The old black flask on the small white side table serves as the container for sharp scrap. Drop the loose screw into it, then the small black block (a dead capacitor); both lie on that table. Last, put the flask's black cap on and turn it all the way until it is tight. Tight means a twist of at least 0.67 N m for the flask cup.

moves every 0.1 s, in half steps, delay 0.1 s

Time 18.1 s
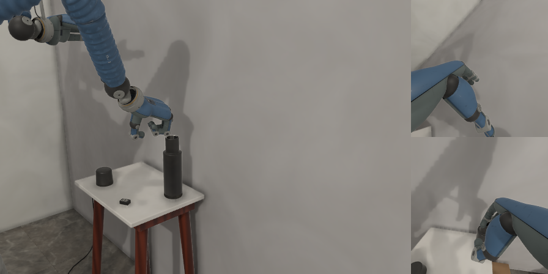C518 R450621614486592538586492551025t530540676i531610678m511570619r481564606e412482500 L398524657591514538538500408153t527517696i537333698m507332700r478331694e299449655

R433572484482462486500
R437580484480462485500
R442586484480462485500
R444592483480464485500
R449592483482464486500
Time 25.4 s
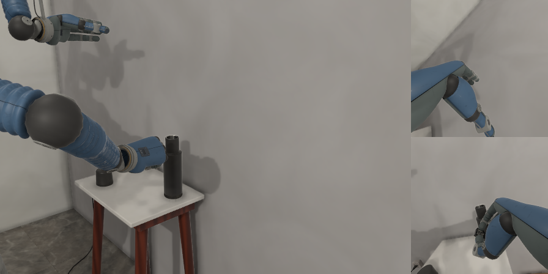C518 R446639601482561577588475540008t530550676i533596678m511572601r481569590e424555442 L398524657591514538538501408153t527517696i537333698m507332700r478331694e299449655

R534432517536526522500
R534434521535526519500
R538436527535526519500
R540442534535526519500
R546448541535526519500
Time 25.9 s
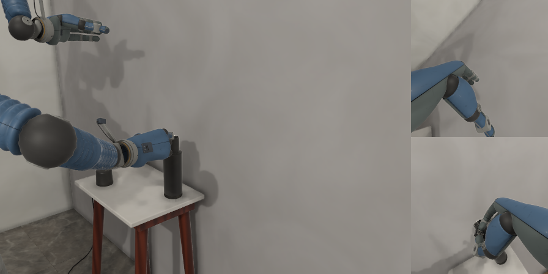C518 R454624607490537592597483517008t530550676i533596678m511572601r481569590e421565440 L398524657591514538538501408153t527517696i537333698m507332700r478331694e299448655

R549458549535526519500
R554468558533526519500e488568573
R556480563532524518500
R547494557526522515500
R533508540519516512500
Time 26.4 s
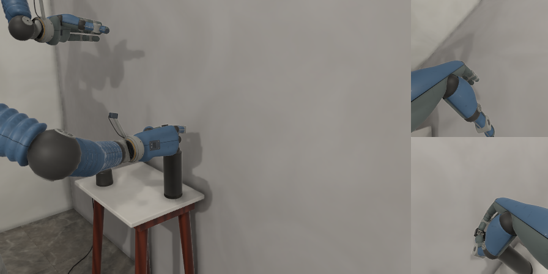C518 R466616618503514599600495498008t530550676i533596678m511572601r481569590e419576451 L398524657591514538538501408153t527517696i537333698m507332700r478331694e299449655

R517514522510510507500
R507512509506506502500
R501506503502504501500
hold
hold
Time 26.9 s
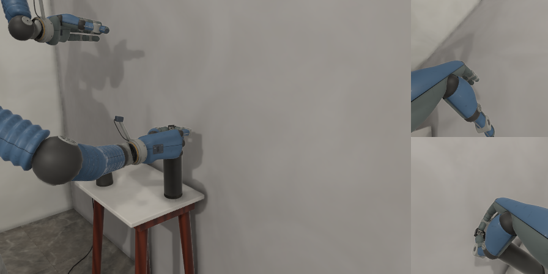C518 R470618622508507599600500492008t530550676i533596678m511572601r481569590e417583459 L398524657591514538538501408153t527517696i537333698m507332700r478331694e299448655

hold
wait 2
R497496501
hold
hold
R498504499
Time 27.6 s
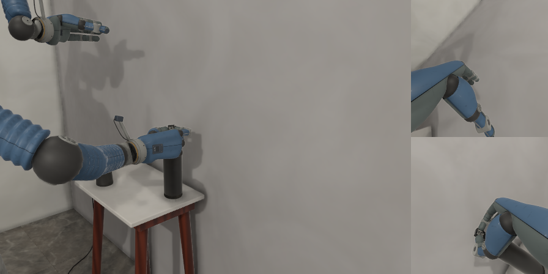C518 R470618623509507599600500491008t530550676i533596678m511572601r481569590e417583459 L398524657591514538538500408153t527517696i537333698m507332700r478331694e299449655

R496510498
R496516498
R496516498
R498516499t502505498
R498514499
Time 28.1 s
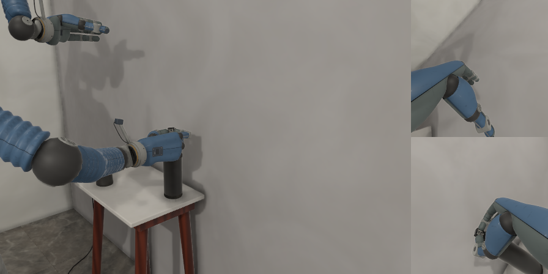C518 R470621623508507599600500491008t530550676i533596678m511572601r481569590e416584460 L398524657591514538538500408153t527517696i537333698m507332700r478331694e299449655

R498510499
hold
hold
hold
Rt500504499i500497499
Rt500501500i500499500
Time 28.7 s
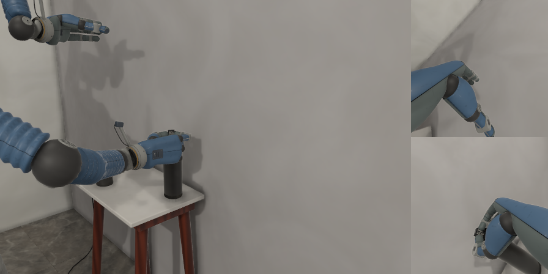C518 R470623623509507599600500491008t531550676i533596678m511572601r481569590e416586461 L398524657591514538538500408153t527517696i537333698m507332700r478331694e299448655

Rt500499500i500501500
Rt500498500i500502500
Rt500496500i500503500
Rt500495500i500504499
Rt499488500i498513499m500498508r500497507
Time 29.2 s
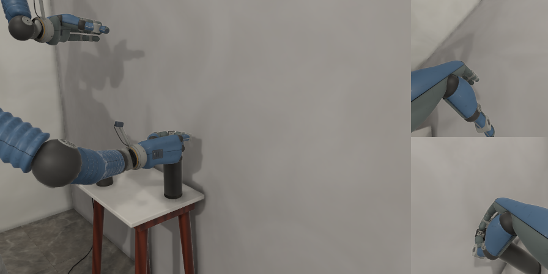C518 R470623623509507599600500491013t531547676i532599679m511572601r481569590e416585461 L398524657591514538538500408153t527517696i537333698m507332700r478331694e299449655

Rt499492501i498511500m500497512r500498508
Rt499495500m500497512r500499510
Rm500500509r500499509
Rm500501506r500498508
hold
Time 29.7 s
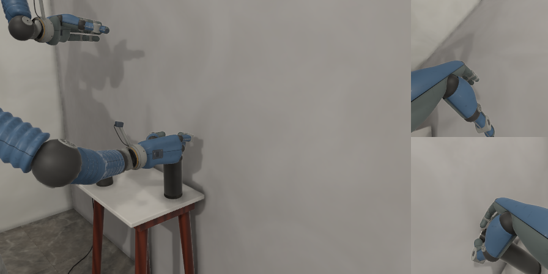C518 R470623623509507599600500491026t529538676i530611679m511569615r481566601e416585461 L398524657591514538538500408153t527517696i537333698m507332700r478331694e299449655

Rm499500502
hold
Rm500500501
Rm500500501
hold
hold
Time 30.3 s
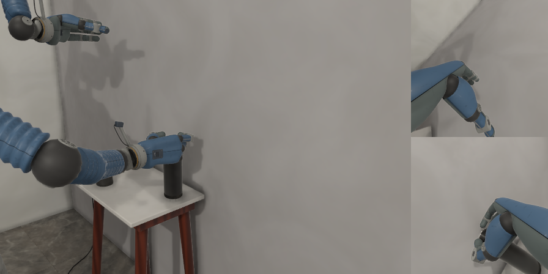C518 R470623623509507599600500491026t529538676i530611679m511570619r481564606e416585461 L398524657591514538538500408153t527517696i537333698m507332700r478331694e299449655

hold
R490480493496498498500 L504514506500506500500t500492502i500508501m500508500r500508500e507500494
R474464489492494499500 L511534515500514500500t500489502i500511501m500512500r500512500e506498492
R446452488482488497500 L520564530499524502500i500512500m500512500r500512500e505512513
R420454494472482495500 L524584541499532502500t500488500i500512500m500512500r500512500
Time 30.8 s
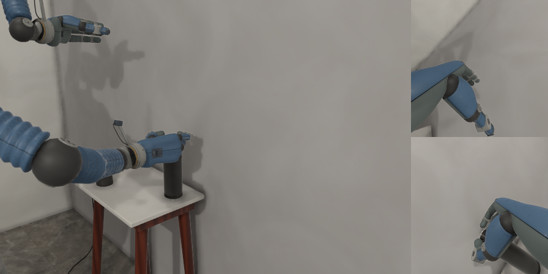C518 R469621622508508599600500492026t529538676i530611679m510570620r481564606e416584459 L400526658593514535535501406144t527511698i537341700m507339700r478339694e299448654

R397466506465478491500 L526598550498538504500t499490499i500512500m500512500r500512500
R386482517460474492500e534412501 L524604556500540504500t500490499i500513500m500512500r500512500
R382506526458472491500e531418524 L521602559499542506500t500489500i500505500m500511500r500511500
R381526534460472492500 L518600555499542506500t500494500i500505500m500505500r500505500
R382542543460472492500 L514598554499542508500t500495500m500504500r500503500
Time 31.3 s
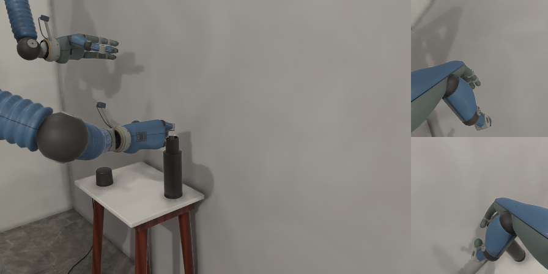C518 R451617622497529596600495504026t529538676i530611679m510570620r481564606e423566455 L406544665598515512511501401112t527496698i537358700m507356699r478356694e297457667

R386552547462474492500 L513598551499540508500t500498500i500504500m500501500
R390560553462474492500 L512598549499540508500t500490500i500507500m500504500
R395564553462476492500 L513598547499540506500t500499500i500501500m500501500
R396566556464478493500e501448624 L512598542499540506500i500498500
R398564556464478493500e493448634 L510592537501536507500m500499500
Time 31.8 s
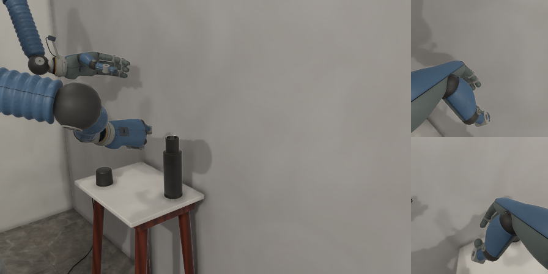C518 R426629631484555582597493524026t529538676i530611679m510570620r481564606e427554473 L410565674596517479479501402096t527486698i537365700m507362700r478360694e288472685

R397564558464478493500e483452643 L505574528501528507500
R396562560464478493500e473450649 L503552519501518507500
R401564558466480492500e463462647 L501528509500510504500
R410564553470482494500e457472636 L501512503
R437558536478488495500e462490604
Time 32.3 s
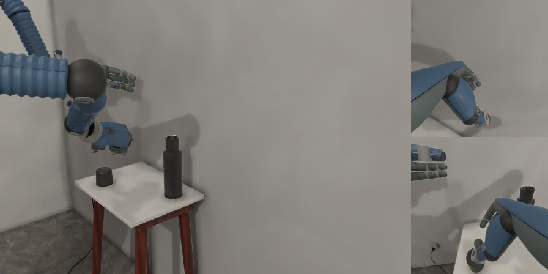C518 R402646644474576560591498541026t529538676i530611679m510570620r481564606e424545501 L412583680588519456455500411100t527488698i537362700m507362700r478360694e284485693

R464548519486494496500e472508566
R486532503
R494516498
L499496497
hold
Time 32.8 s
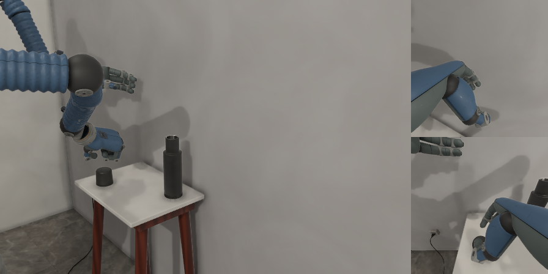C518 R393657649473582551589500546026t529538676i530611679m510570620r481564606e419545514 L413583681588520456455500411100t527488698i537362700m507362700r478360694e284484693

hold
hold
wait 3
L498494495
R500498496 L499492493
hold
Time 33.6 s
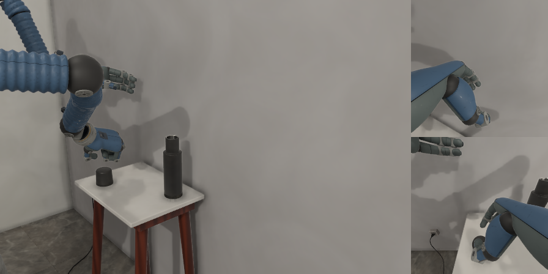C518 R393657649473582551589500546026t529538676i530611679m510570620r481564606e419545514 L413584681588520456456500410100t527488698i537362700m507362700r478360694e284485693

R500498496
R500496496
hold
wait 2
Rt500497505i500505506m500500506
Rt500482517i499523518m499503530
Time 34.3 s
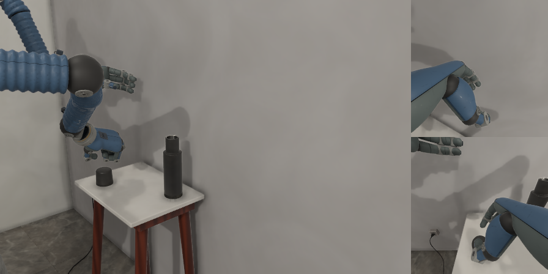C518 R394657649473582551589500546026t529538676i530611679m510570620r481564606e419545513 L413583680588520456456500410100t527488698i537362700m507362700r478360694e284484693

Rt500462522i504543521m498535565
Rt498454514i507546511m500586570
Rt497463503i510525503m502583546
Ri508507500m503555513
Rt499492498i505505499m501526500
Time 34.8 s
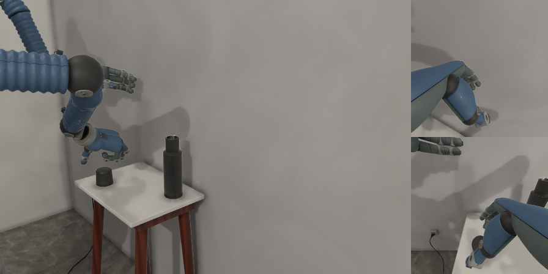C518 R394657649474582551589500546136t528490698i536663699m510642700r481564606e419545514 L413583680588520456456500410100t527488698i537362700m507362700r478360694e284484693

hold
hold
Rm500502500
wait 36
R499506497t500513502i500493501m500493500 Lt500499500i500501500r500501500
R499518497t500519502i500488501m500488500
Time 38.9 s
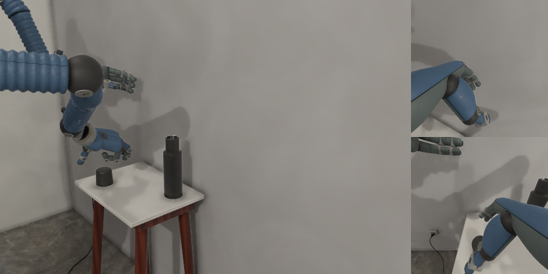C518 R394657649474582551589500546154t526483696i541668698m511668700r481564606e419545513 L413583680588520456456500410100t527488698i537362700m507362700r478360694e284484693

R499528497i500487501m500489500
R499530497t500511500i500489500m500488500 Lr500501500
R499532497t500511500i500489500m500488500
R499534497t500513500i500489500m500488500
R499536497t500513500i501489500m500488500
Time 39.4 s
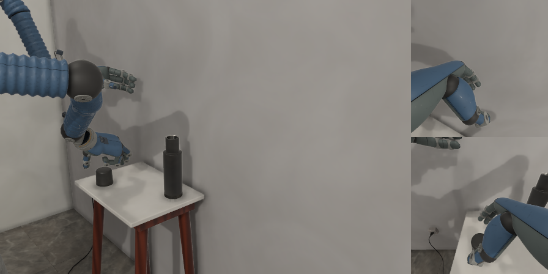C518 R394663649473582551589500546118t527505698i541649700m511650700r481564606e418549514 L413583680588520456456500410100t527488698i537362700m507362700r478361694e284484693

R497536497t500510500i501489500m500488500
R499534497t500502500i500489500m501488500
R499530497t500501500i500496500m501495500
R499526497t500497500m501500500
R499520497t500507500i500497500m500497500r500500499
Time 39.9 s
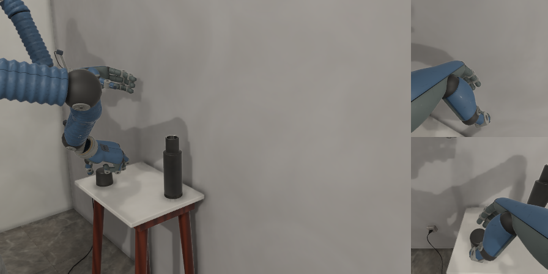C518 R394671649473582550588500547089t527517698i542632700m511633700r481564606e416555515 L413583680588520456456500410100t527488698i537362700m507362700r478362694e284484693

R499518497t500501500i500497500m500497500r500500501
R497516497t500508499i500496499m499495499r500500499e492522503
R499510497t500499500i500499500m500499500r500500501e493520501
hold
R501498498
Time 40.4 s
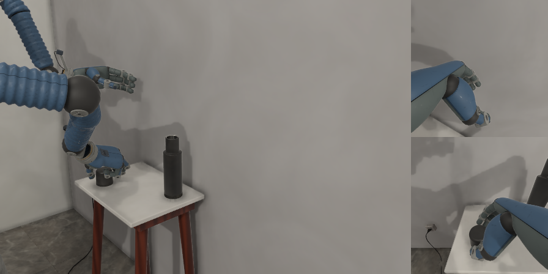C518 R393676649473582551589500547081t527523698i542629699m511629699r481564606e415560515 L413583680588520456456500410100t527488698i537362700m507362700r478362694e284484693

hold
hold
hold
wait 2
Rt500504500i500496500m500496500
Ri500495500m500495500
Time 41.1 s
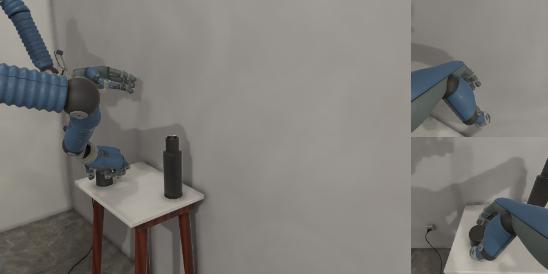C518 R394676649474582551589500546084t527520698i542630700m511630700r481564607e415560515 L413583680588520456456500410100t527488698i537362700m507362700r478362694e284484693

Rt500504500i500495500m500495500
Rt500504500i500495500m500495500
Rt500504500i500495500m500495500
Rt500504500i500494500m500495500
Rt500504500i500494500m500495500
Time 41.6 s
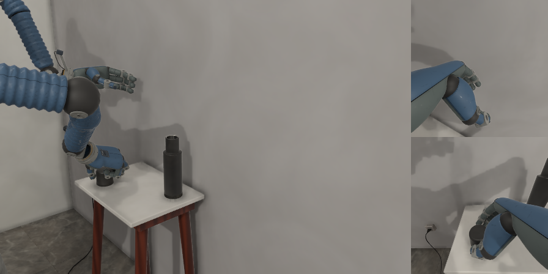C518 R394676649474582551589500546070t527526698i542622700m511622700r481564607e415560515 L413583680588520456456500410100t527488698i537362700m507362700r478362694e284484693

Rt500501500i500499500m500499500
Rt500514498i499495499m499494498r500500497
Rt501527495i499489498m499489497r500500495
Rt502537492i498483497m499484495
Rt503535492r500500495
Rt503536492i498480496m500481495r500500495
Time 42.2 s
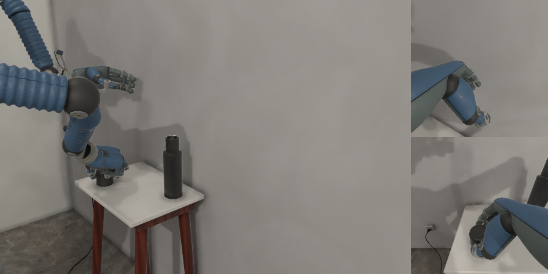C518 R394676649474582551589500546065t526529698i542619700m511620700r481564602e415560515 L413583680588520456456500410100t527488698i537362700m507362700r478362694e284484693

hold
Rr500501496
Rr500501496
R500494496
R504476495r500501496
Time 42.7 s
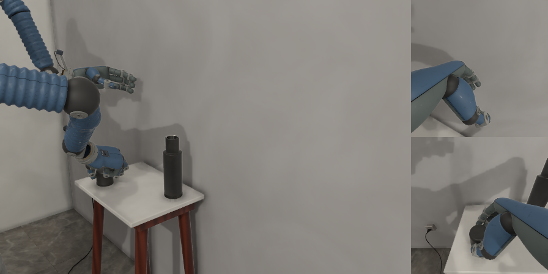C518 R394676649474582551589500546064t526529698i542619700m511620700r481565595e415560515 L413583680588520456456500410100t527488698i537362700m507362700r478362694e284484693

R511456489
R532428481500498500500r500502497
R555412469500496500500 L499498493
R571402461500494500500r500502499 L506512485
R582398455499494502500e536402441 L516530472502502501500
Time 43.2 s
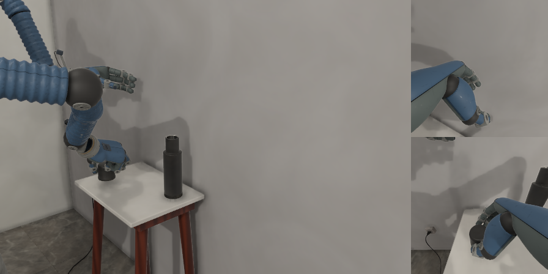C518 R398667647474582551589499546064t526529698i542619700m511620700r481567591e419552511 L413583680588520456455500410100t527488698i537362700m507362700r478362694e284484693

R585396454499494502500 L529554453502504501500
R589394455499494502500 L538574440500506500500
R586394456500494500500 L543586429500508500500
R588394457500494500500 L547592425500508500500
R587394459500494500500 L547590420500508500500e603586472
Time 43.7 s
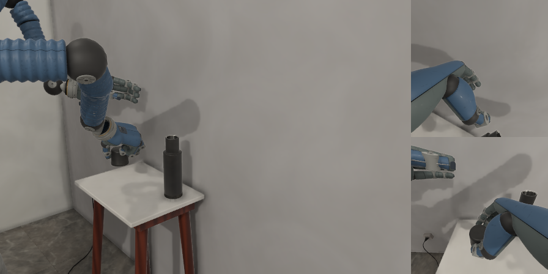C518 R416646638472582550587500550064t526529698i542619700m511620700r481569590e425531498 L419595671586520454453500412099t527488698i537362700m507362700r478362694e297494692

R590392462500494500500 L547588416499508502500
R591392465498494499500 L548584412499508502500
R595392466498494499500 L549582410501508503500
R596394469498494499500 L551582411501508503500
R600402469498494499500 L554582414501510503500
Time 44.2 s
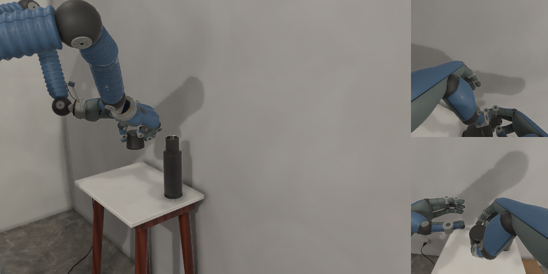C518 R433627631470582549585500553064t526529698i542619700m511620700r481569590e425508489 L428612656583520448447500415099t527488698i537362700m507362700r478362694e316511686

R607410469500494500500 L558580416501510503500
R613424470498494499500 L562580420502512501500
R620448468499494497500 L570582432501512503500
R618470468499496497500 L577584446501514503500
R592496472499498497500 L587584465501514503500
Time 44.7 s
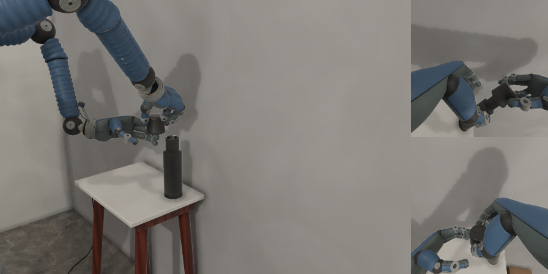C518 R457607624466581547581500558064t526529698i542619700m511620700r481569590e419490490 L442632637578520441439501421099t527488698i537362700m507362700r478362694e331529676

R561510480 L589578479501512503500
R528514490 L581564484503508503500
R510510496 L569546481503504503500
L556528472
R497498497 L550518465
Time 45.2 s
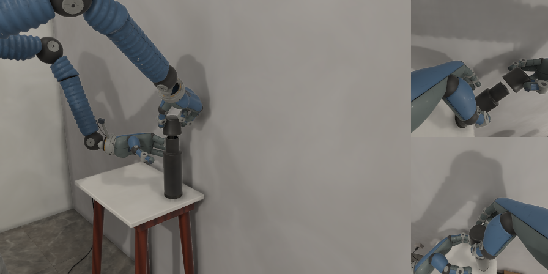C518 R471608621465582546580501560064t526529698i542619700m511620700r481569590e419493493 L458648631571519432431500428099t527488698i537362700m507362700r478362694e339547666

R497498497501500498500 L542510463504496502500
L535508469
L522502479
L512500488
hold
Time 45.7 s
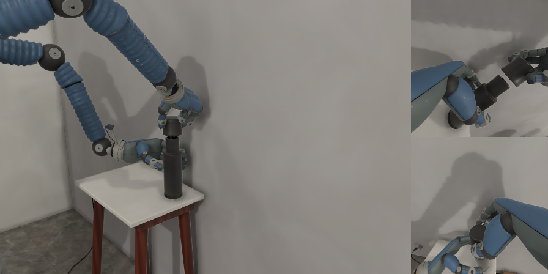C518 R471609621466582546580499559064t526529698i542619700m511620700r481569590e420493492 L469652624571520432431501428099t527488698i537362700m507362700r478362694e344552658

hold
hold
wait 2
R496498500 L497496501
L497496503
hold
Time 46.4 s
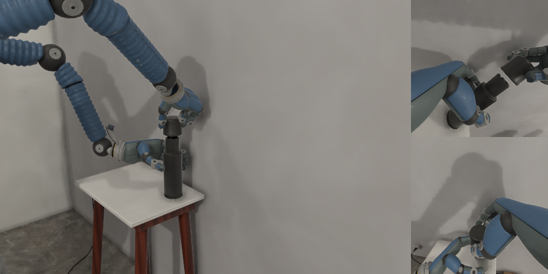C518 R471609621466582546580499559064t526529698i542619700m511620700r481569590e420493492 L470652623571521433431501427099t527488698i537362700m507362700r478362694e344552658

hold
R496496498
Rt504536492m499481495
hold
R498504499499500502500 Lt500495500i500505500m500505500r500505500
R498516499
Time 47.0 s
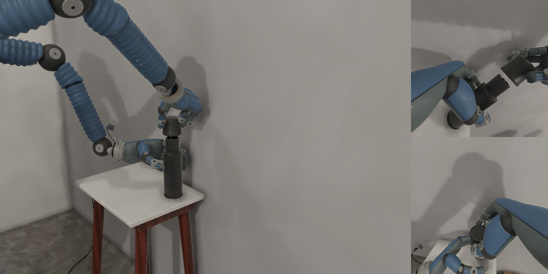C518 R471609621466582546580499559064t527529698i542619700m511620700r481569590e420493492 L469652624571521433431501427099t527488698i537362700m507362700r478362694e344552658

R496532498 Lt500495500i500505500m500505500r500505500
R496542498 Lt500495500i500505500m500505500r500505500
R497546497 Li500505500m500505500r500505500
R499546497 Lt500496500i500505500m500505500r500505500
R497544497 Lt500496500i500505500m500505500r500505500
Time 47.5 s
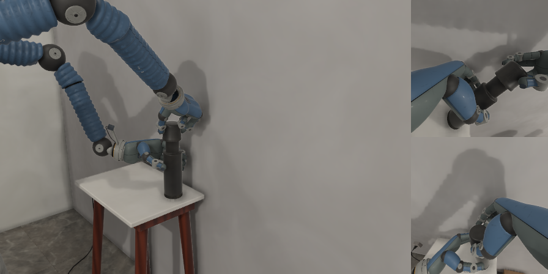C518 R471614621465582546580501560064t527529698i542619700m511620700r481569590e421498493 L469652624571521433431501427086t527481698i537369700m507369700r478369694e344552658

R496542498 Lt500496500i500505500m500505500r500505500
R496536498 Lt499496500i500505500m500505500r500505500
R496528498 Lt499496500i500505500m500505500r500505500
R497520497 Lt500501500i500505500m500505500r500505500
Lt500502500i500505500m500505500r500505500
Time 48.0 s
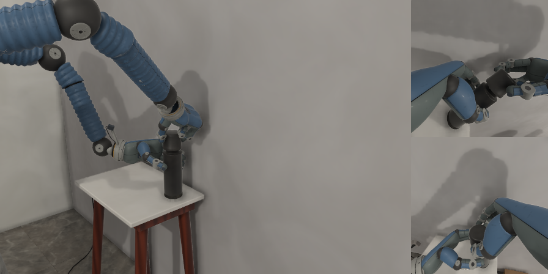C518 R471624621465582546580501560064t527529698i542619700m511620700r481569590e424506492 L469652624571521433431501427072t527476698i537378700m507378700r478377694e344552658

Li500505500m499500500r500505500
Lt500492500i500502500m500501500r500504500
Lt501478497i500509498m500505498
Lt502466494i500516496m500509497r500504499
Lt502464493i500519496m500510497r500506499
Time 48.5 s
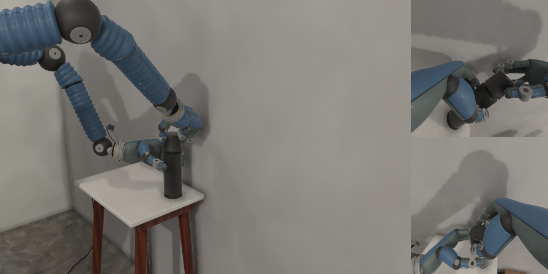C518 R471625621466582546580500560064t527529698i542619700m511619699r481569590e424508491 L469652624571521433431501427070t526477698i537382700m507380700r478383694e344552658

Lt502464493i500521496m500512497
R494502498499510502500 L496496500497494501500
R493502497499520502500 L494496498497488501500t502464493
R491504496499534502500 L493496497500478500500
R490504493500542500500e507516490 L492496494500474500500
R488504493500546500500e508524486 L491496492500470500500
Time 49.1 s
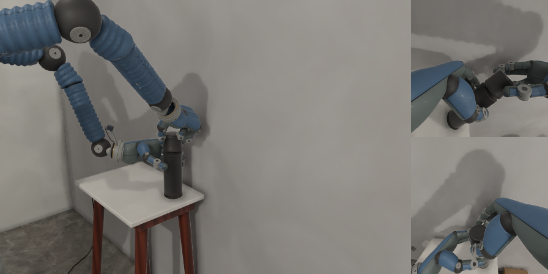C518 R471625621470582549586500552064t527529698i542619700m511619699r481569590e424507489 L469652624575521437436501423066t527474698i537383699m507381699r478384694e344552657

R488504493499548502500e507528499 L491496492498470499500
R489504495499548502500e503526512 L492496492498470499500
R488502497499548502500t501536492 L494496493498470499500
R488504497499548502500 L494496493498470499500
R487504499499548502500 L494496493498470499500
